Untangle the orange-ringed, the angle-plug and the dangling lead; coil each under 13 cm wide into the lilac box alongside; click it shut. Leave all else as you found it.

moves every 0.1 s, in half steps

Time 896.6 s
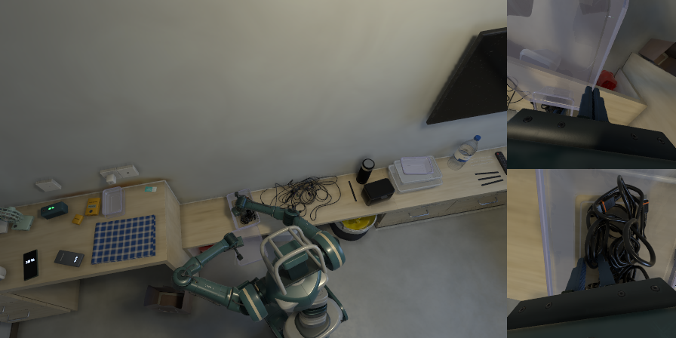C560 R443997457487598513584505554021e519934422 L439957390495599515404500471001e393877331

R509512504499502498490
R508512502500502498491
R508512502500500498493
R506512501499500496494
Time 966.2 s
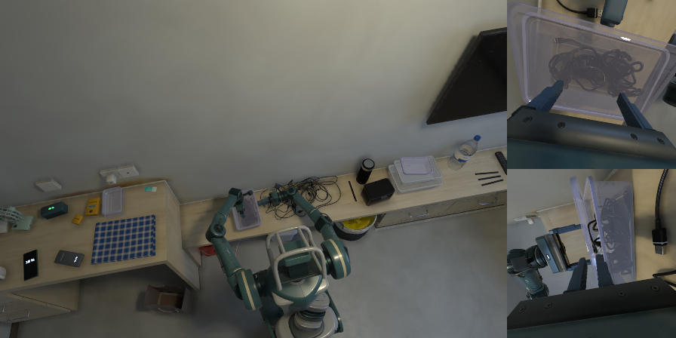C560 R473978464403514478513599503018e565949415 L446980457507600502524500403099e424898389

R528492505
R535482508
R541472510
R546466513
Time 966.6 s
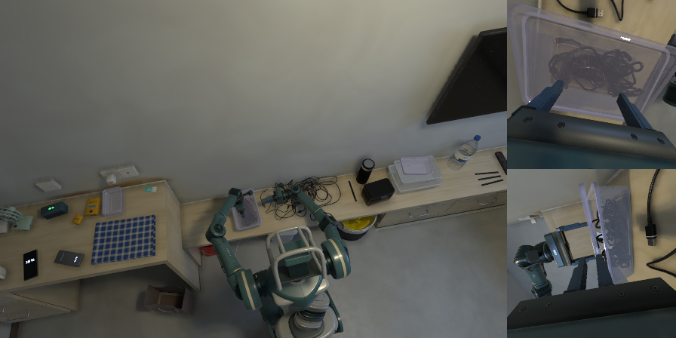C560 R480974466403514478513599503018e572949416 L446980457507600502524500403099e424898389

R543468510
R527478507
hold
hold
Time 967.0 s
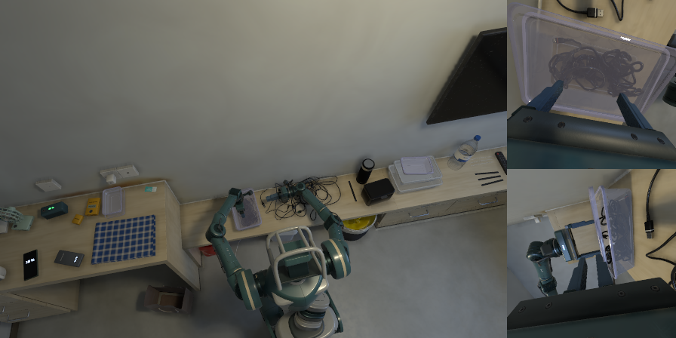C560 R486970467403514478513599503018e577949416 L446980457507600502524500403099e424898389

hold
R500500500
hold
L500502500
L500506500
L502508500
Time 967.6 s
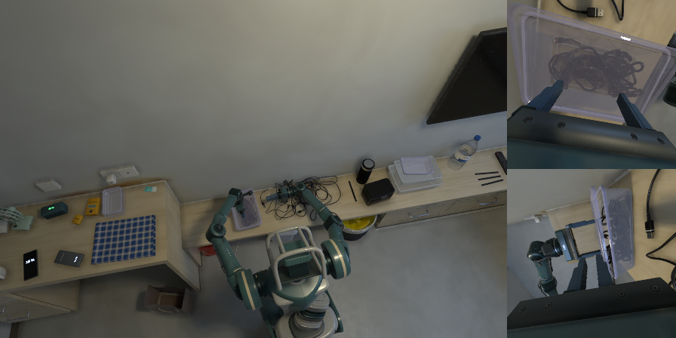C560 R486969467403513478513599503018e577949416 L446981457507600502524500403099e424898389

L504506501
L506504501
L506506501
L504506501
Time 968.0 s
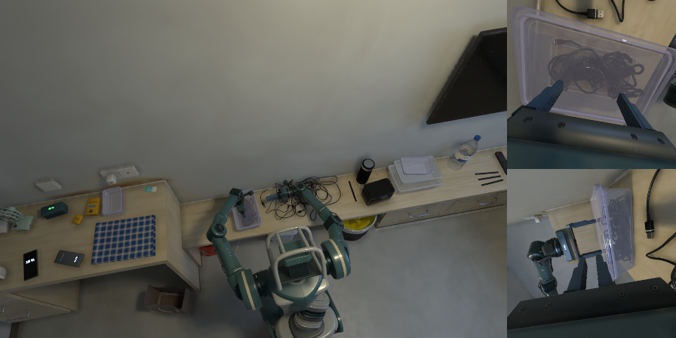C560 R486969467403514478513599503018e577949416 L447982458507600502524500403099e425898390

L502508500
L502508500
L500500500
hold
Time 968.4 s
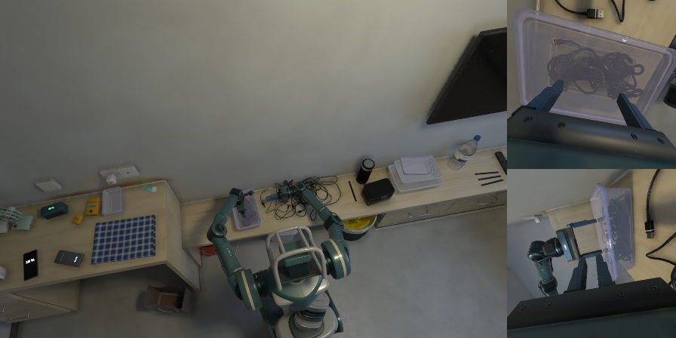C560 R486970467403514478513599503018e577949416 L447982458507600502524500403099e425899390

hold
hold
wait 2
L502502500
L502504500
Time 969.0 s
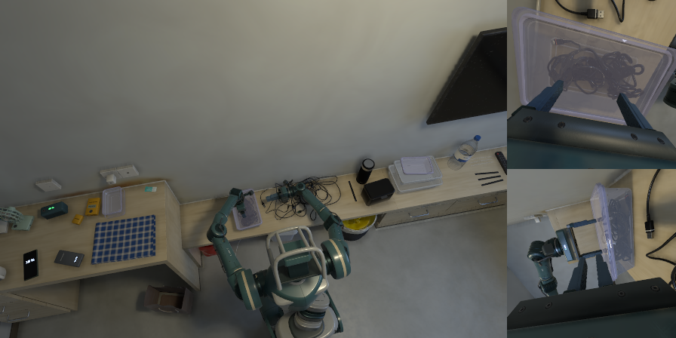C560 R486969467403514478513599503018e577949416 L448982458507600502524500403099e425899390

L502508499
L502510499
L500514500
L500516500
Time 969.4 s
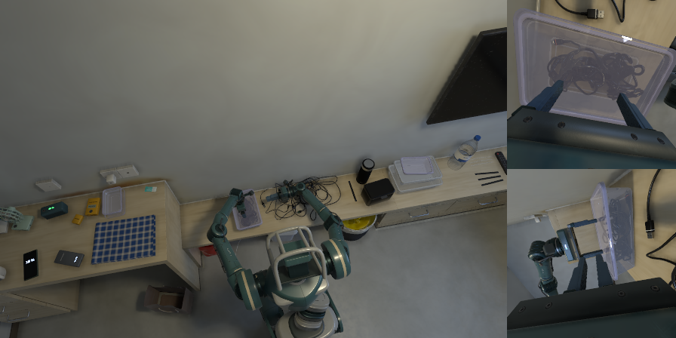C560 R486969467403513478513599504018e577948416 L448982458507600502524500403099e425899390

L500520498
L500524498
L500528498
L500530498
L500534498
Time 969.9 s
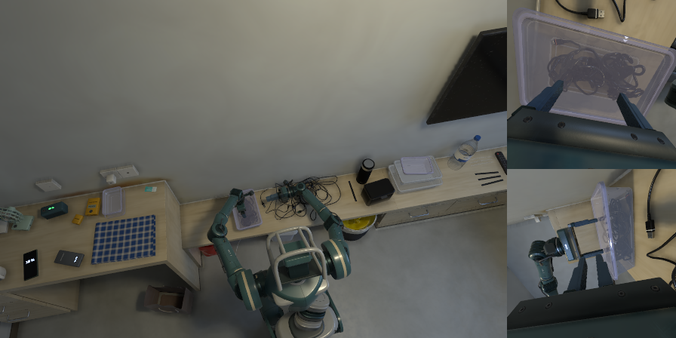C560 R486969467403513478513599504018e577948416 L448983458506600502524501403099e425899390

hold
hold
L500536498
L500538498
L500542498
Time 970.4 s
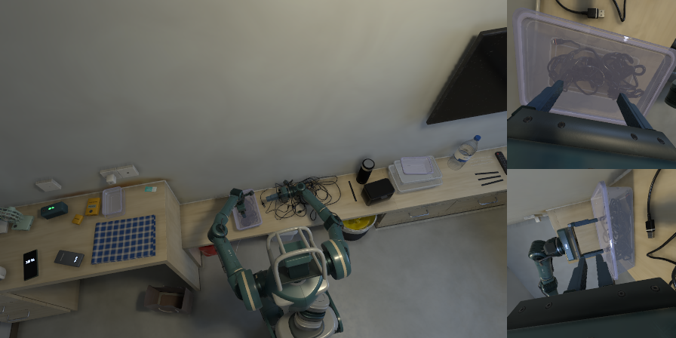C560 R486969467403513478513599504018e577949416 L448983458506600502524501403099e426900390

L500544498
L500546498
L500550498
hold
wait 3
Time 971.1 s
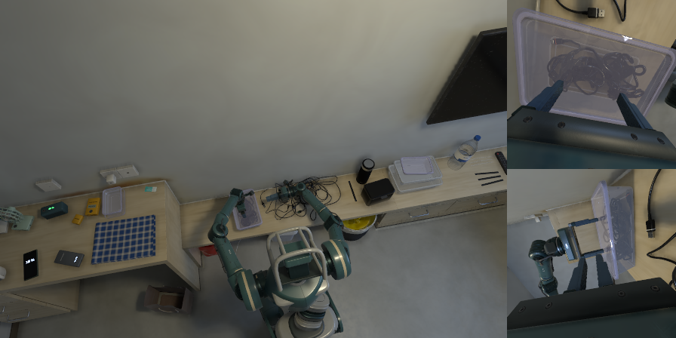C560 R486969467403513478513599504018e577949416 L448983458506600502524501403099e426900391

R505490497499500494540 L501536496
R509474490501500486540 L501522496
R512464484504498483540 L501506496
R512462482504498484540 L502488499
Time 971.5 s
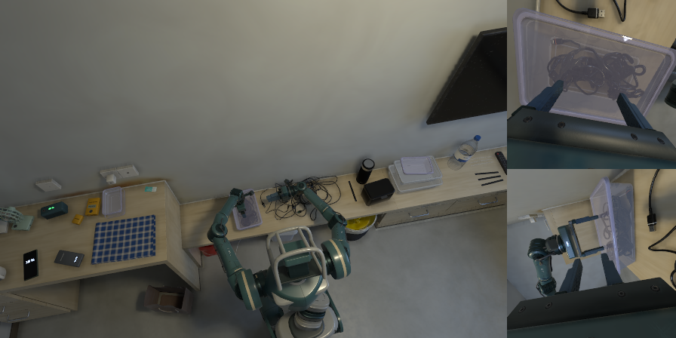C560 R487964465405521478521598505040e584947416 L448983458506600502524501403099e425899390

R514462483504500484540 L500460498
R515462481504500484500 L498430500500500498510
R514460483504498484500 L486416497502500492500
R514462483504498484500 L479416495503500486500
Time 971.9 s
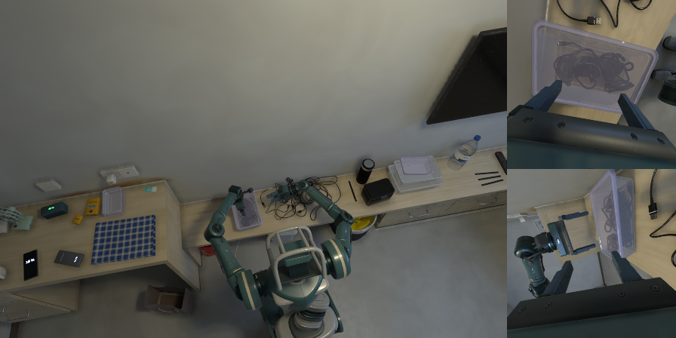C560 R490956461408532478532595508076e592942418 L447971457508600502524500403108e422892388

R514462483504498484500 L473416493504500483500
R514464485504498484500 L473420493505500481500
R509480490 L481452495
R503492497499500496500 L492482498
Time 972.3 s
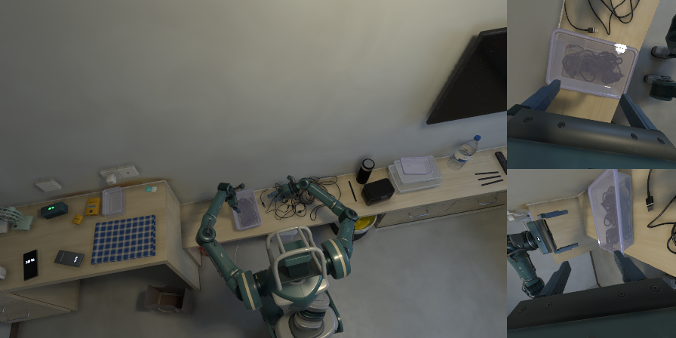C560 R493949458412542478541591511080e596936419 L442955456520598505524500403109e414887382

hold
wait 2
R500502500
hold
L500504498
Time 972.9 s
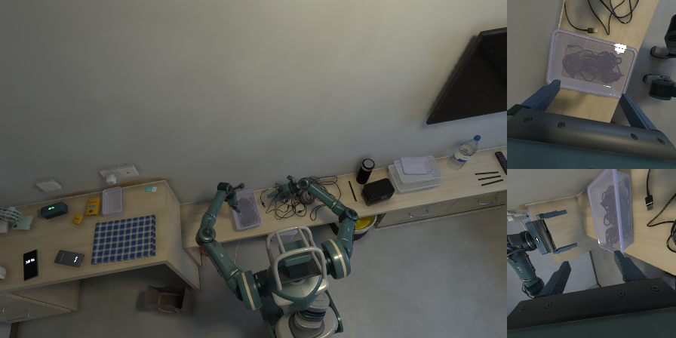C560 R493949458412542478541591510080e596936420 L442955456520598505524500403109e414887382

hold
hold
hold
hold
